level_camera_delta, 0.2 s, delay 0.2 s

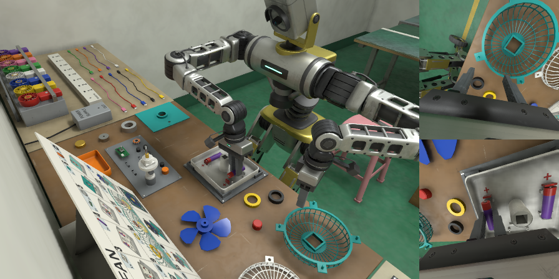R 101 668 694, 10 99 -13, -61 17 78, 17. L 282 619 549, 0 100 0, -60 0 -80, 64. Base. Camera 718, 1 62 79, 100 -2 0

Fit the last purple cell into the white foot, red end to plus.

R499503501500500500483 L500500500 B500500500
